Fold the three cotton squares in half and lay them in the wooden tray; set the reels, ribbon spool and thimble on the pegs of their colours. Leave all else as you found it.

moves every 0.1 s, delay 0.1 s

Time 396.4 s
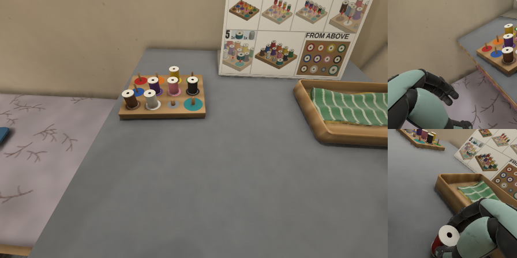C554 R612567275466593484456500590024t513520605i518557605m504556605e626524191 L406542291532595500503499400036t513485604i518436605m503436605e368519200 E500528

R486462506e503501509
R479468510t501512497i500491498e503498512
R473479512500501500500t501514497m500496499e503496514
R469489514500503500500t501515496i499490497e503497515
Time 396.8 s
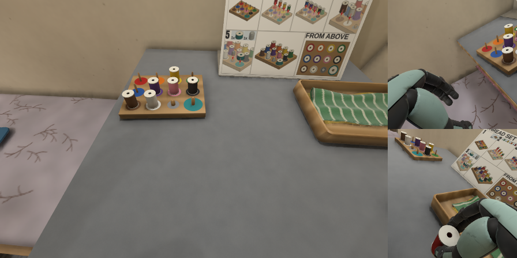C554 R606553279466593484457500590024t513520605i518557605m504556605e627524193 L406542291532595500503499400036t513485604i518436605m503436605e368519200 E500528

R468494515500504500500
R466496517500505501500
R465497518500505501500
R464497519500505500500
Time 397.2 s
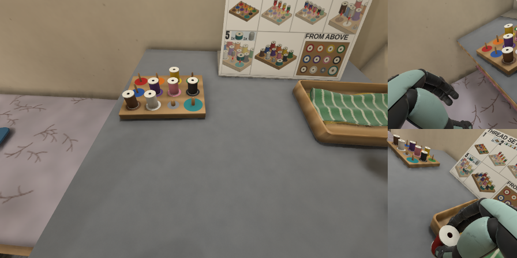C554 R592550286466593485462501592023t512521604i517557605m504556605e628522200 L406542292532595500503499400036t513485604i518436605m503436605e368519200 E500528

R462497520501505500500
R461498521501504500500
R460498521500504500500
R459497521500505500500
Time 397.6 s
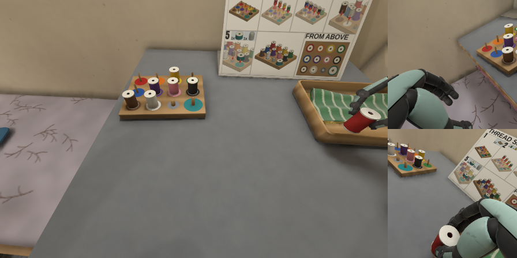C554 R573550297465593487469501595023t512521604i517557605m504556605e628519216 L406542292532595500503499400036t513485604i518436605m503436605e368519200 E500528

R459498521501505500500
R459498522501505500500
R459498521501505500500
R459499521501505501500e484495542
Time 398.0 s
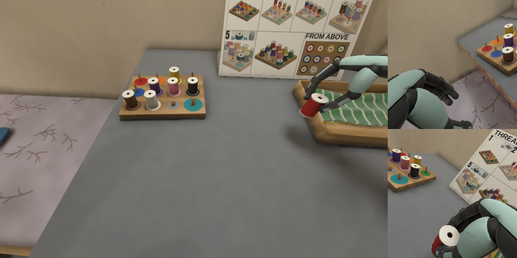C554 R557549305465593489475502597023t512521604i517557605m504556605e626518230 L406542291532595500503499400036t513485604i518436605m503436605e369519200 E500528

R460499520501505501500e480495542
R460498519501505500500
R461498518501504500500
R461499518500504500500
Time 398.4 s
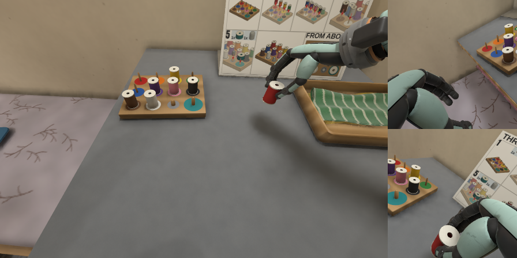C554 R537549315464593492482502598023t512521604i517557605m504556605e615516252 L406542291532595500503499400036t513485604i518436605m503436605e369519200 E500528

R461499517500504500500
R460499517501504500500
R460499517501504500500
R460499517501504500500
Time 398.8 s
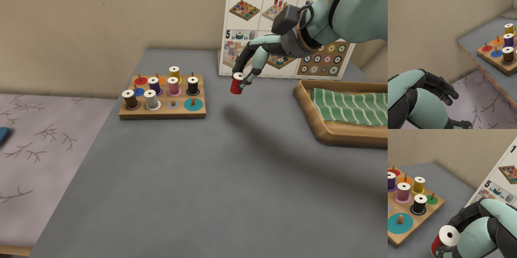C554 R519549323463593493488502599023t512521604i517557605m504556605e601514267 L406542291532595500503499400036t513485604i518436605m503436605e369519199 E500528

R461499516501504500500e462495524
R461499516501504500500
R460499516501504500500
R460499516501504500500
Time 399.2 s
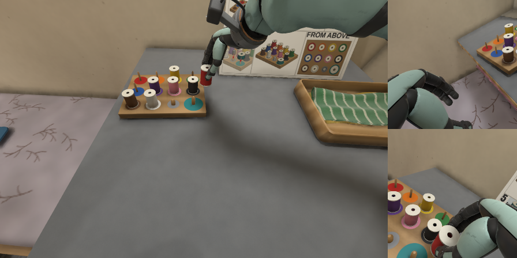C554 R504548330463593495493503600023t512521604i517557605m504556605e589512274 L406541291532595500503499400036t513485604i518436605m503436605e369519199 E500528

R461499516502504500500
R462499516502504500500
R462499516501505500500
R462499516501505501500t503514496m500495498
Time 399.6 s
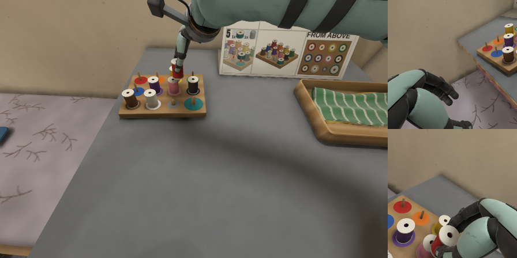C554 R483549338463593498499502600023t512521604i517557605m504556605e564512282 L407541291532595500503499400036t513485604i518436605m503436605e369519199 E500528

R462499516501504501500
R463500517501504500500
R465501516501504500500
R470503514
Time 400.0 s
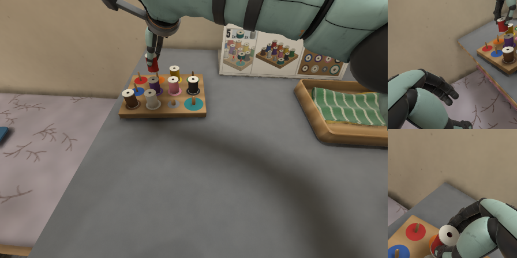C554 R466549345463593499505503600023t514521604i517557605m503556605e543516282 L407541291532595500503499400036t513485604i518436605m503436605e369519199 E500528

R476506511
R483508508502501500500t500514497
R489507506
R496504503
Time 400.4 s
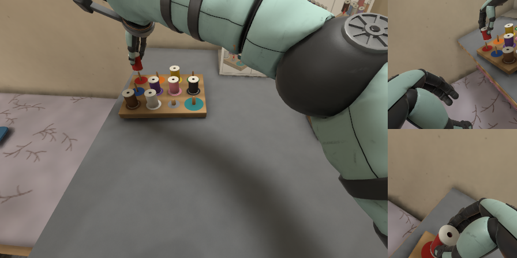C554 R456552350463593500507502600023t514520604i517557605m503556605e529521279 L407541291532595500503499400036t513485604i518436605m503436605e369519199 E500528

hold
hold
hold
hold
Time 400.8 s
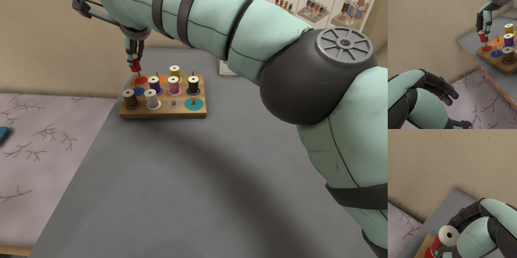C554 R455553351463593501507502600023t513520605i517557605m503556605e528521279 L407541291532595500503499400036t513485604i518436605m503436605e369519199 E500528

R501498498
R502499499501500500500
R503500499503500498500
R503501499
R502502498
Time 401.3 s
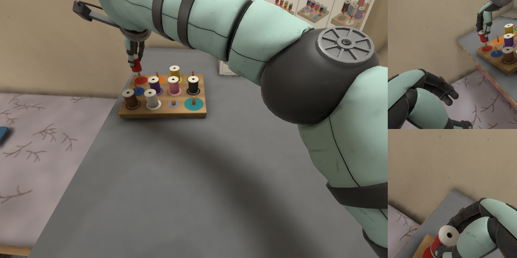C554 R455554351465594504507499600023t513520605i517557605m503556605e528521280 L407541291533595500503499400036t513485604i518436605m503436605e369519199 E500528

R502503498
R502504498t500515496
R501504498
R501503498
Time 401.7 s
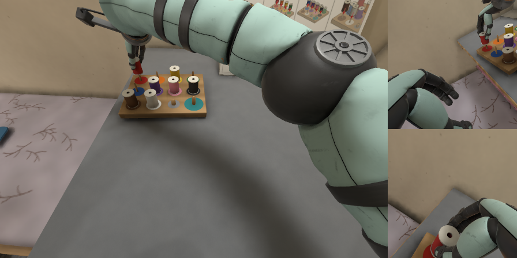C554 R455556351465594504507499600023t513520605i517557605m503556605e529522280 L407541291533595500503499400036t513485604i518436605m503436605e369519199 E500528

R502503498
R502504498
R502504499e496502499
R502503498
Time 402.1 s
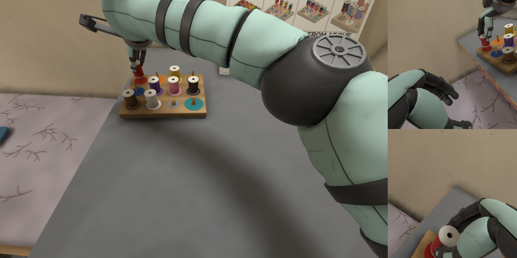C554 R455559351465594504507499600023t512520605i517557605m503556605e529523280 L407541291533595500503499400036t513485604i518436605m503436605e369519199 E500528

R501503498
R501504498
R502504498
R502503498
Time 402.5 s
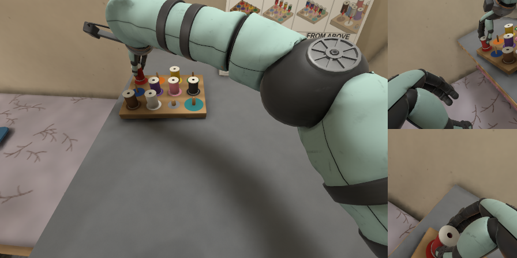C554 R455562352465594504507499600023t512520605i517557605m503556605e530524281 L407542291533595500503499400036t513485604i518436605m503436605e369519199 E500528

R502503498
R501503498
R501502499
hold
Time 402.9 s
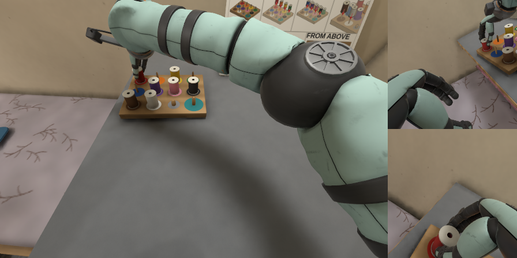C554 R455563352465594504507499600023t512520605i517557605m503556605e530524281 L407542291533595500503499400036t513485604i518436605m503436605e369519199 E500528

hold
Rt500507498i500495499m500498499
Rt500499500i500499500m500499500
Ri500501500m500501500
Rt500499500i500502500m500502500
Rt500499500i500502500m500503500
Rt500498500i500503500m500503500
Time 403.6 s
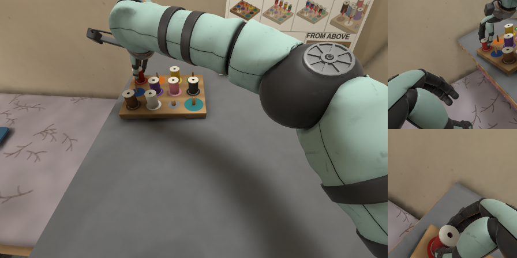C554 R455564352465594504507499600027t512518605i518558605m503557605e530525281 L407542291533595500503499400036t513485604i518436605m503436605e369519199 E500528

R502498498t500494500i500506500m500507500
Rt500495500
Rt500497500
hold
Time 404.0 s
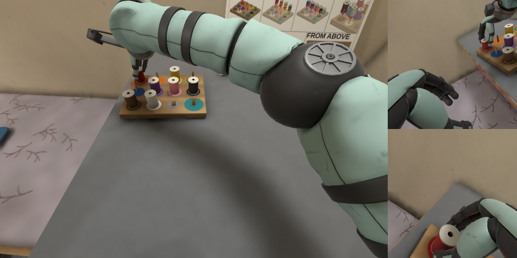C554 R455564352465594504507499600038t512514605i518564605m503564605e530525281 L407542291533595500503499400036t513485604i518436605m503436605e369519199 E500528

Rt501500500
hold
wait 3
R503498497
hold
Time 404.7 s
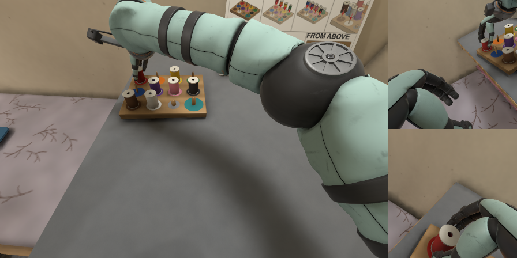C554 R456564352465594504507499600039t513513605i518565605m503565605e530524281 L407542291533595500503499400036t513485604i518436605m503436605e369519199 E500528

hold
hold
R501495499
R501491499
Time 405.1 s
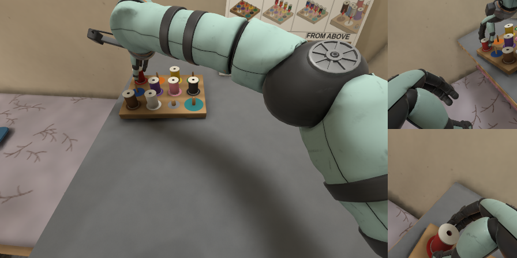C554 R456563352465594504507499600039t513513605i518565605m503565605e530524281 L407542291533595500503499400036t513485604i518436605m503436605e369519199 E500528

R502488499
R502485498
R501483498
R501484498
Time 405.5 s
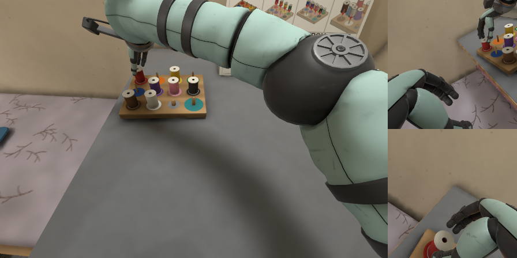C554 R456557352465594504507499600039t513513605i518565605m503565605e529522280 L407542291533595500503499400036t513485604i518436605m503436605e369519199 E500528

R502490498
hold
hold
hold
R501494498501500500500 L501495498e501493501
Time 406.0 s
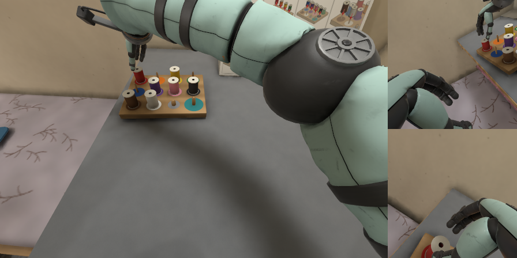C554 R456555352465594504507499600039t513513605i518565605m503565605e529521280 L407542291533595500503499400036t513485604i518436605m503436605e369519199 E500528

R501485497e494501496 L501487497501500500500e504477496
R501475495502500500500e489498491 L501477496e506463494
R502471495e483492485 L501472496501500500500e505458496
R502470496e478486480 L501471497e503460499
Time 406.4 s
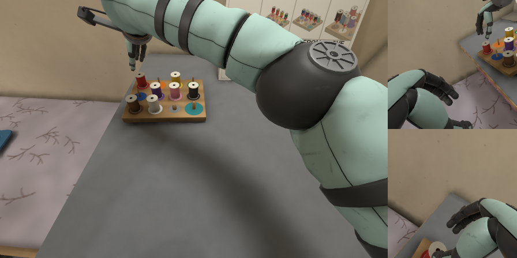C552 R456554355465594505507497600039t513513605i518565605m503565605e526525280 L407542294533595501503500400036t513485604i518436605m503436605e371512199 E500528

R502470495501500500500e481480481 L501475499e501466502
R502466493503500500500e489474483 L501480501e499471503
R502457491504500500500e494468484 L501481501e499472503
R502456489504500500500e495467485 L501481500e499474503
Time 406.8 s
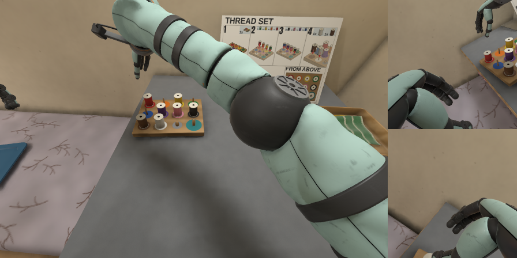C548 R456555361465594507507495600039t513513605i518565605m503565605e522530282 L407546301533594501503500400036t513485604i518436605m503436605e372514207 E500528

R502457488504500500500e496469486 L502483499e498477504
R502465490503500500500e495473487 L501487500e498478505
R502481493e495484490 L500495502499500500500e498484507
Re496496495
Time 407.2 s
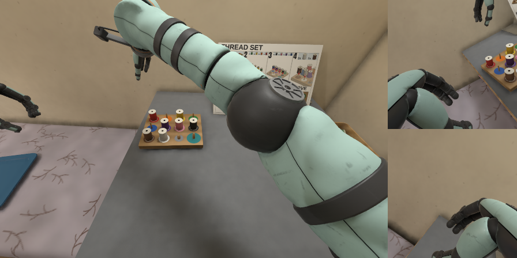C544 R456550365465593512507489599039t513513605i518565605m503565605e520529283 L407553310533594501503500400036t513485604i518436605m503436605e372516216 E500528

hold
hold
hold
R512498491501499501500t500499500i500501500m500501500
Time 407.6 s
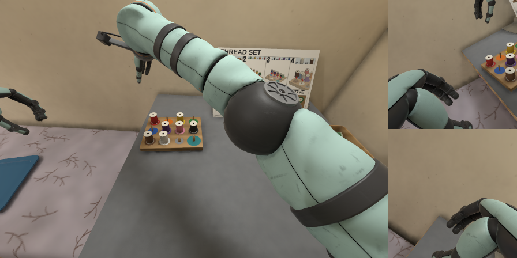C544 R456551365465593512507490599039t513513605i518565605m503565605e520529283 L407554310533594500503499400036t513485604i518436605m503436605e372516215 E500528

R522502486500498501500t500496500i500504500m500504500
R534508483499496500500 L503498499
R540509479498495500500
R542510477498495500500t500499500
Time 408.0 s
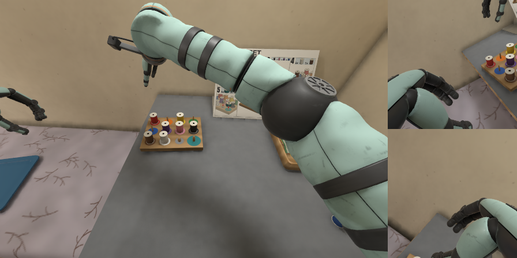C544 R466553360465593511503489599045t513510605i518568605m503568605e546532293 L407554310533594500503499400036t513485604i518436605m503436605e372516215 E500528

R541509476498494500500
R540509476497494500500
R541509477497495500500
R541509477497495500500
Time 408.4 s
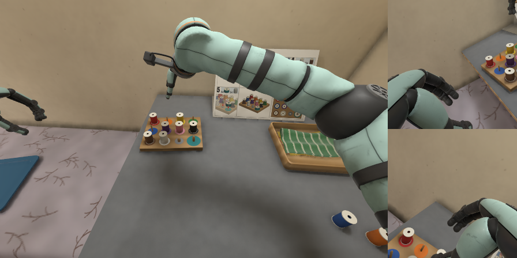C544 R483558350463593507495491599046t513510605i518569605m503569605e570537293 L407554310533594500503499400036t513485604i518436605m503436605e372516215 E500528

R541509477497494499500
R540510476498494499500
R540509476498494500500
R540509476498494500500
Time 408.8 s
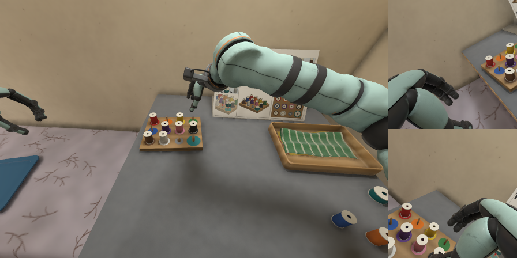C544 R498562342463593503488493599046t513510605i518569605m503569605e585540289 L407554310533594500503499400036t513485604i518436605m503436605e372516215 E500528

R540509476498495500500
R539509476497495500500
R539509476497494499500
R540509475498494499500
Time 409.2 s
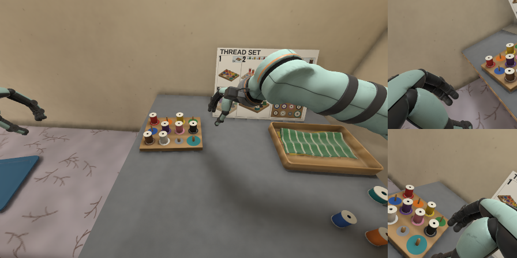C544 R517567330463593497480495598046t513510605i518569605m503569605e607543276 L406554310533594500503499400036t513485604i518436605m503436605e372516215 E500528

R539509475498494500500
R539509475498495500500
R539508475498495500500
R538508475498494500500
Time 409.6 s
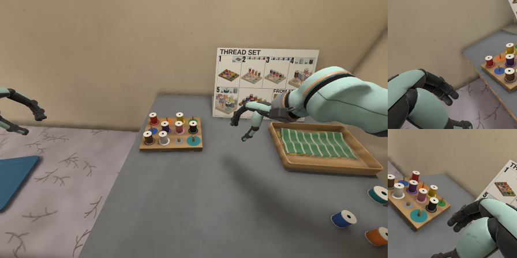C544 R534572320464593493472497596046t513510605i518569605m503569605e621542259 L406554310533594500503499400036t513485604i518436605m503436605e371516216 E500528

R538509475498494500500
R539509475498494500500
R538508474498494500500
R538507473498493500500
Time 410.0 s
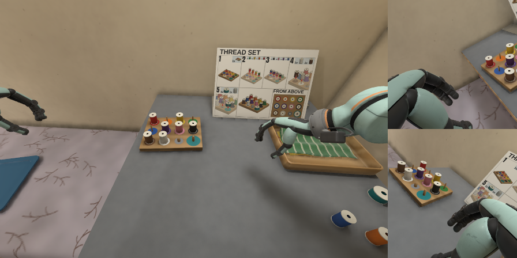C544 R549576310464593488465498594046t513510605i518569605m503569605e627537243 L406554311533594500503499400036t513485604i518436605m503436605e371516216 E500528

R539506472499492500500
R539506472499493500500
R538505473499493500500
R538505473500493500500
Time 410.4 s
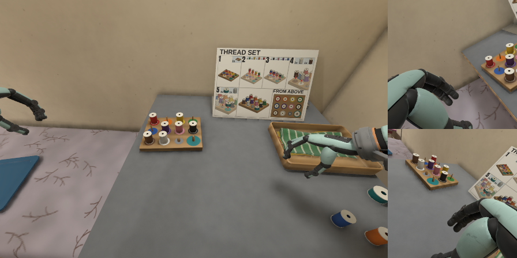C544 R567580297466593483454499589046t513510605i518569605m503569605e626518220 L406554311533594500503499400036t513485604i518436605m503436605e371516216 E500528

R539505472500493501500e496489473
R539506471499493500500e501503473
R538507471499493500500e504515473
R536509472499493500500e505522475
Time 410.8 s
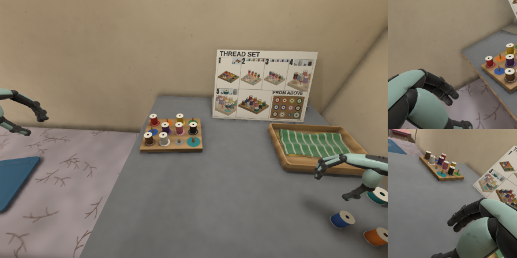C544 R584584286468592480445499584046t513510605i518569605m503569605e625519207 L406555311533594500503499400036t513485604i518436605m503436605e371517217 E500528

R535510474499493500500e504523478
R535512474499493500500e503523482
R533513475499493500500e502523484
R529514479e501517489
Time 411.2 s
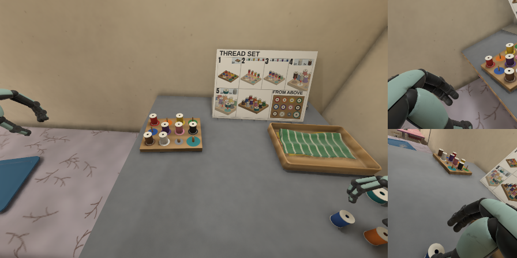C544 R597588275469592477438499579046t513510605i518569605m503569605e626526199 L406555311533594500503499400036t513485604i518436605m503436605e371516217 E500528

R523516483500498499500e500511493
R517514487e500506496
R512511491e501504499
R506510495
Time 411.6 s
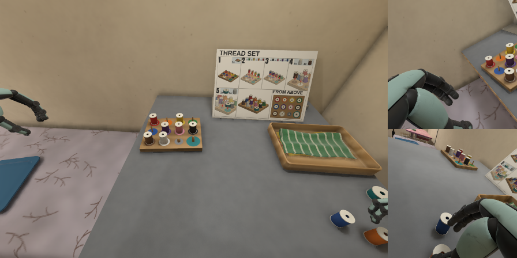C544 R608595267470592476435499576046t513510605i518569605m503569605e626532195 L406555311533594500503499400036t513485604i518436605m503436605e371516217 E500528

R502511498
R500512499
R499511500
R499510500
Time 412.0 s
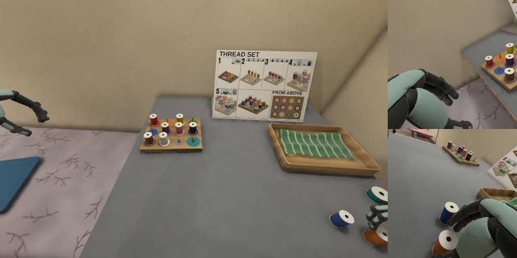C544 R609601267470592475435499576046t513510605i518569605m503569605e627533197 L406555311533594500503499400036t513485604i518436605m503436605e371517217 E500528

R500508499
hold
hold
hold
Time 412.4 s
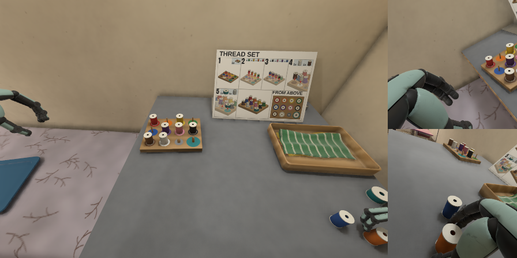C544 R609605267470592475435499576046t513510605i518569605m503569605e627533198 L406555311533594500503499400036t513485604i518436605m503436605e371517217 E500528

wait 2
R498499500
hold
R499499500
hold
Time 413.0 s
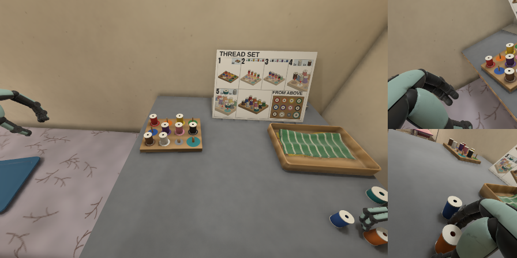C544 R609605267470592475435499576046t513510605i518569605m503569605e627533198 L406555311533594500503499400036t513485604i518436605m503436605e371517217 E500528

hold
R500497501499500500500t500503500i500498500m500498500
R501496502t500505500i500495500m500495500
Rt500505500
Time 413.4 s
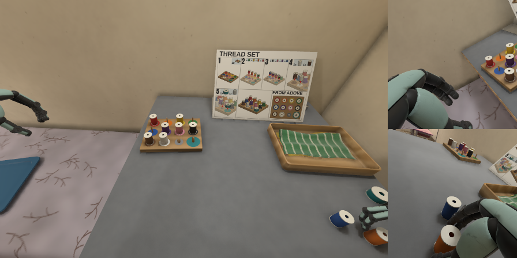C544 R609604268470592474435500576042t513512605i518567605m503567605e627533199 L406555311533594500503499400036t513485604i518436605m503436605e371517217 E500528

R500498500t500505500i500495500m500495500
Rt500504500i500495500m500495500
Rt500504500i500495500m500495500
Rt500504500i500494500m500495500
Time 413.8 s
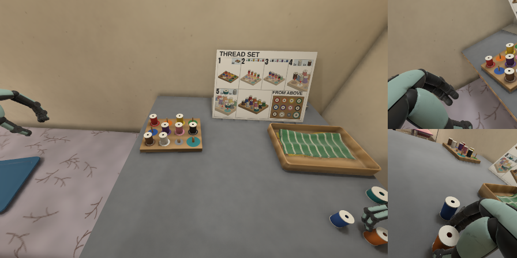C544 R609604268470592474435500576032t513516605i518561605m503561605e627533199 L406555311533594500503499400036t513485604i518436605m503436605e371517217 E500528

Rt500504500i500494500m500495500
Rt500505500i500494500m500496500
Rt499500500i500499500m500495500
Rt500505499i500496499m500499500
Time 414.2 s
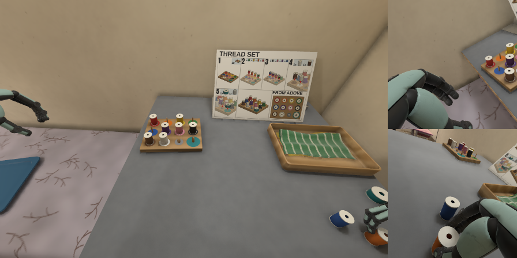C544 R609604268470592474435500576025t513518605i518556606m503556605e627533199 L406555311533594500503499400036t513485604i518436605m503436605e371517217 E500528

Rt501511498i500493498m500498499
Rt501516496i500491497m500497498
hold
R500497499t501515496i499490497m500495498
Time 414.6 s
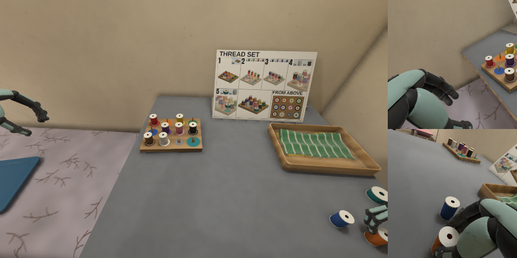C544 R609604268470592474435500576023t513520605i518555605m503557605e627533199 L406555311533594500503499400036t513485604i518436605m503436605e371517217 E500528

R500488500
R498477501
R493467503
R488462507e499502497
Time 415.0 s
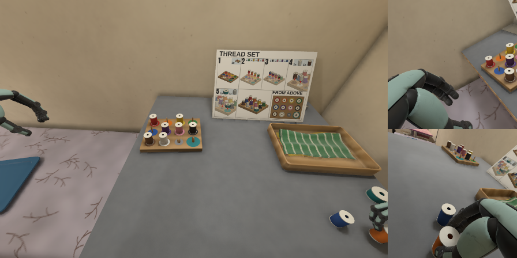C544 R608595269471592475435500576023t513521604i518556605m503557605e626532197 L406555311533594500503499400036t513485604i518436605m503436605e371517217 E500528

R481467513500501500500
R476477517500503500500
R474487519500505501500
R472494521500507501500
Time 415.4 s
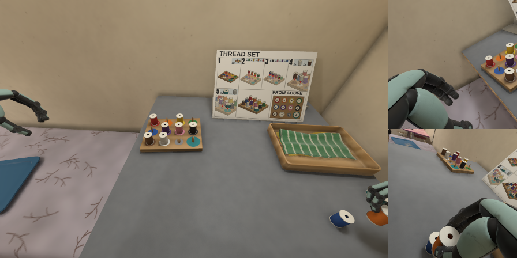C544 R598585277470592476438501579023t513521604i518556605m503557605e627531199 L406555311533594500503499400036t513485604i518436605m503436605e371517217 E500528

R471496522500509500500
R469497523500509500500
R468497525501509500500
R467497527501509499500
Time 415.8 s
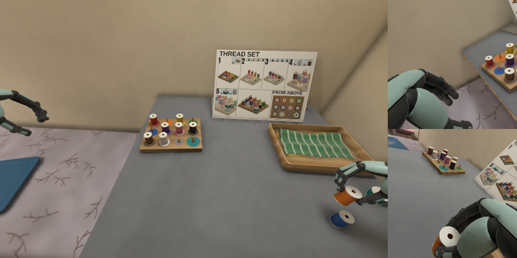C544 R585584288467592479449501586023t513521604i518556605m503557605e628529208 L406555311533594500503499400036t513485604i518436605m503436605e371517217 E500528

R466498527500509499500
R465498528501509500500
R464498529501509500500
R463498529501509500500
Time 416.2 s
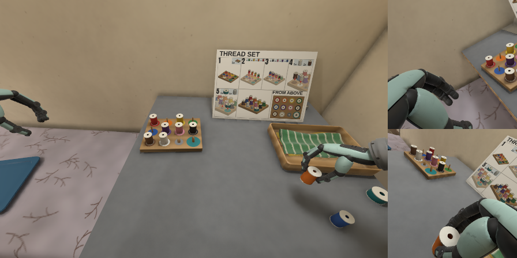C544 R570584301466592483461502592023t513521604i518556605m503557605e629527224 L406555311533594500503499400036t513485604i518436605m503436605e371517217 E500528

R463498529501509500500
R463498528501509500500
R464498528501509499500e486496546
R464498528501509499500
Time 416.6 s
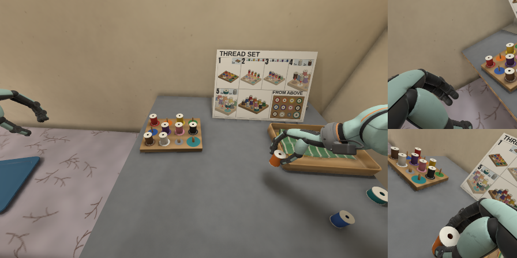C544 R553583314465593487473503596023t513521604i518556605m503557605e625526244 L406555311533594500503499400036t513485604i518436605m503436605e371516216 E500528

R464498527501509499500
R465498526501509500500
R465499525501508500500
R465499525501508500500
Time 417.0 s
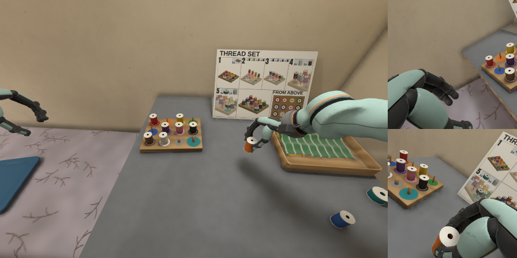C544 R539583324464593491484503599023t513521604i518556605m503557605e618525257 L406555311533594500503499400036t513485604i518436605m503436605e371516216 E500528

R465498525501508500500
R464498524501507500500e465497534
R463499524501507499500
R463499524501508499500
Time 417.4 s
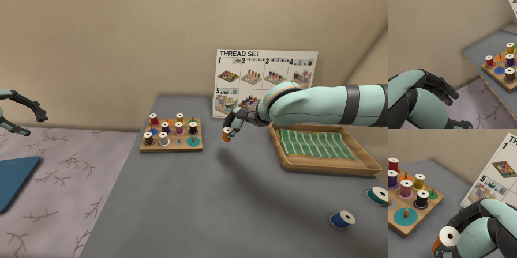C544 R521583337463593495496503600023t513521604i518556605m503557605e600523277 L406555311533594500503499400036t513485604i518436605m503436605e371516216 E500528

R464499524501508500500
R464499524501507500500
R464499523501507500500
R464499523502508500500
